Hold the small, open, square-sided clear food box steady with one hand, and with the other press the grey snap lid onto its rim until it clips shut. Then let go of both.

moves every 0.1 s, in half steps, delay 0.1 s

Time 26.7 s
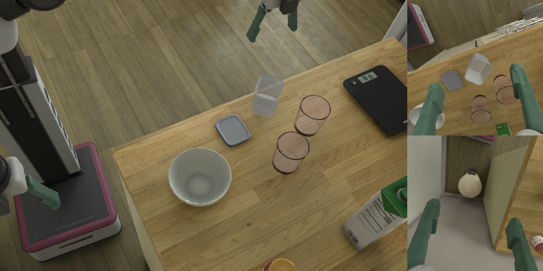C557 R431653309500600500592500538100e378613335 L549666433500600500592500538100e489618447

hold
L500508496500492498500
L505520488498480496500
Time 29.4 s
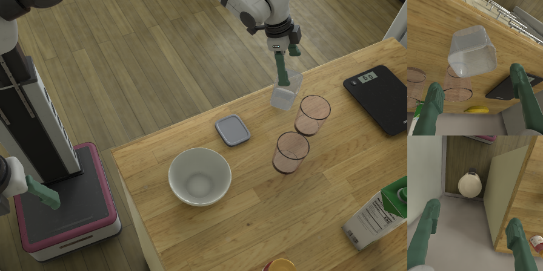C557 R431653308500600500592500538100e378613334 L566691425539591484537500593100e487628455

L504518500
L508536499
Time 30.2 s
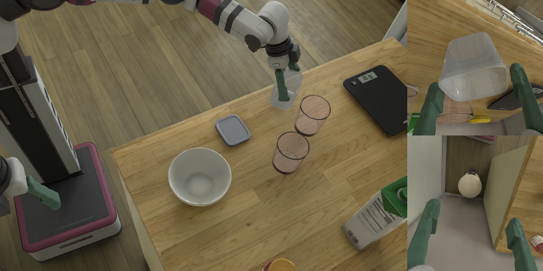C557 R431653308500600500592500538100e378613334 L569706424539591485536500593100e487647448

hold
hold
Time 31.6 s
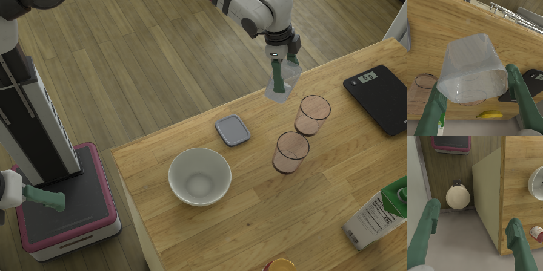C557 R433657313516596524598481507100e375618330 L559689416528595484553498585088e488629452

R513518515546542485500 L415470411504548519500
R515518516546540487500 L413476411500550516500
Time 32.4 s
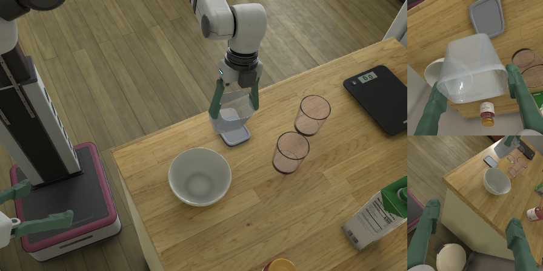C557 R439664319559557557575486436100e364649326 L520679378494596472596513525088e490627447

R507508513537526492500 L402480420481548506500
R505504509527518495500 L401478422479548506500
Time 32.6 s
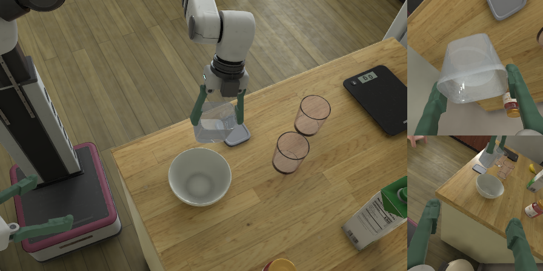C557 R440665320568545558567495425100e362656328 L506677368485593467599517502088e490630444

R504502504514510497500 L401478424475550506500
L399478423476550504500
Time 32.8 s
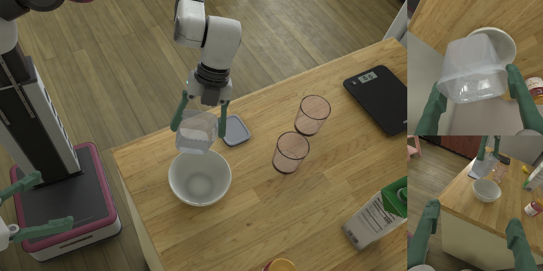C557 R440665321570542558564498423100e361659329 L498675362479591463598518487088e491636440

L397476425474546503500
L397474427472546503500
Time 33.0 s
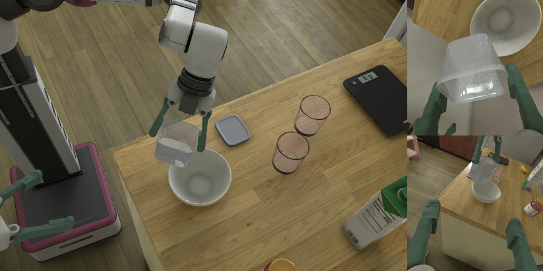C557 R440665321570542558564498423100e361659329 L485672352469586459592516464088e491642435

L397474429470546503500
L396474431470544503500
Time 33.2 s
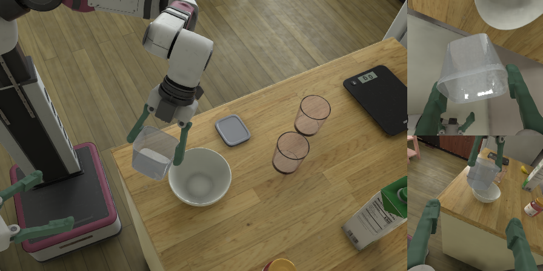C557 R440665321570542558564498423100e361659329 L476670346463582456586513451088e490649427

L396472433469542505500
L402472438470540503500
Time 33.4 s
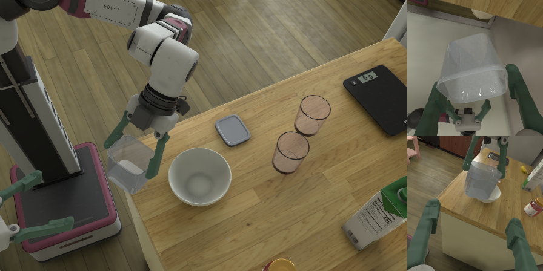C557 R440665321570542558564498423100e361659329 L462666337453575453575506434088e488656418

L418478452474532501500
L441484466482522502500
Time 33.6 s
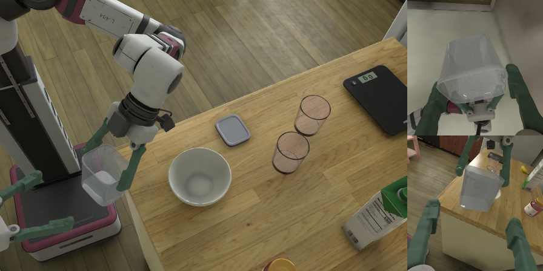C557 R440665320570542558564498423100e361659329 L455664333448571453568501427088e484662410

L469490485490512503500
L492496497
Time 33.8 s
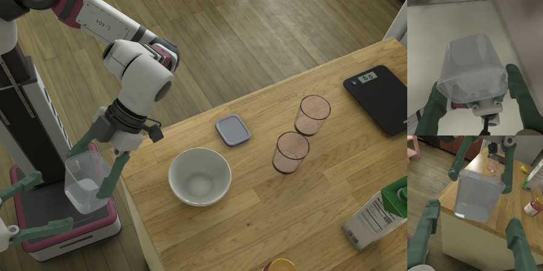C557 R440665320570542558564498423100e361659329 L451663330445569453564498423088e482663406

hold
R500500502
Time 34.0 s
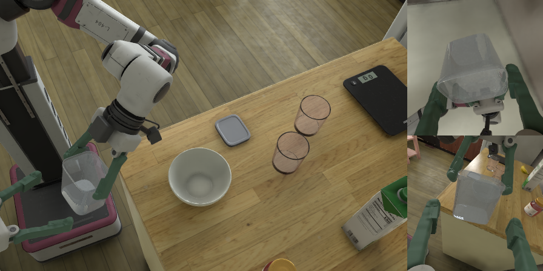C557 R440665321570542558564498424100e361659329 L451663330445568452564498423088e482663406

hold
L498500500
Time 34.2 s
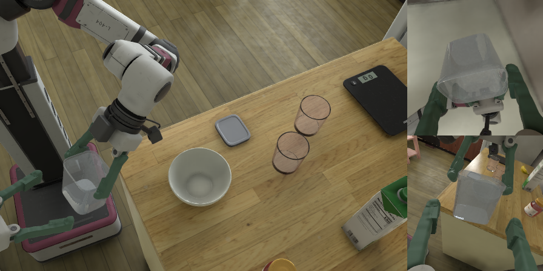C557 R440665321570542558564498424100e361659329 L452663331445568452564498423088e482663406

hold
R498500500 L498500500
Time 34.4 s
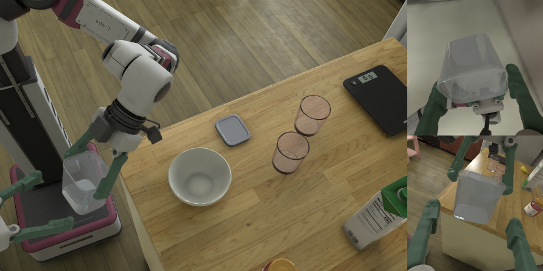C557 R440665321570542558564498424100e361659329 L451663330445569452564498423088e482663406

hold
hold
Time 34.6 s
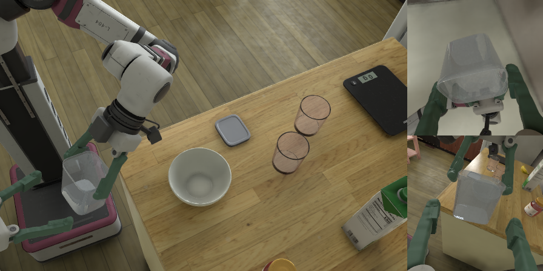C557 R440665321570542558564498424100e361659329 L451663330445569452564498423088e482664406

R511508509
R524518521
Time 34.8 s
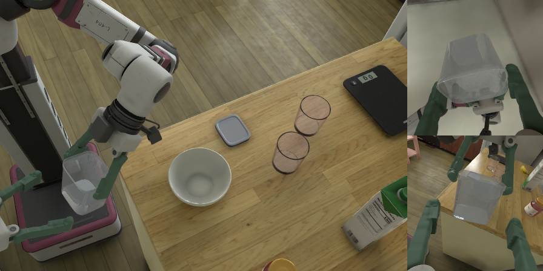C557 R441666321570542558564498424100e362659330 L451663330445569452564498423088e482664406

R539526534502500498500 L500500502
R550530543
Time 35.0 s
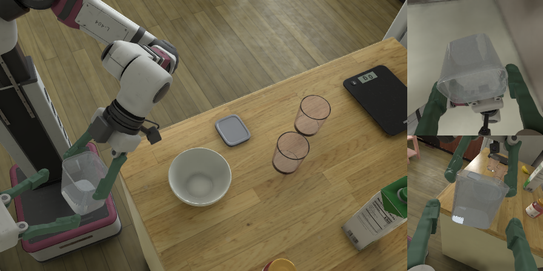C557 R445669325570541558564498423100e364660332 L451663330445569452564498423088e482664406

R550530543
R544526539
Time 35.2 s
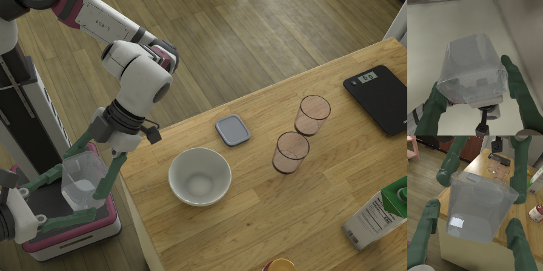C557 R451672330570541558564498424100e367661335 L451663331445569452564498423088e482664406

R533518528
R520512518500502500466
